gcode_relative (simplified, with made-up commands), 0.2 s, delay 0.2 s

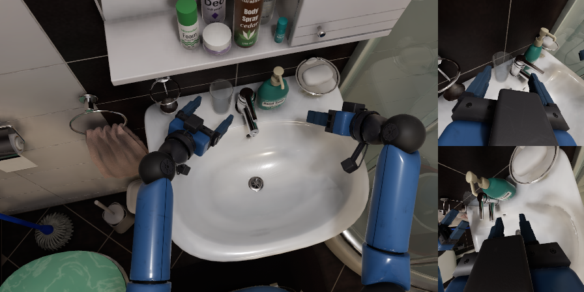R 594 -281 137, 59 34 -74, -7 -88 -46, 36. L 669 -35 126, 65 -65 -38, -71 -71 0, 82. Camera 281 34 916, 35 -8 -93, -21 -98 0

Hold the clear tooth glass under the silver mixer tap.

T2 G91 G1 X24.8 Y-9.5 Z-9.5 A0.0 B0.0 C0.0 S76.0
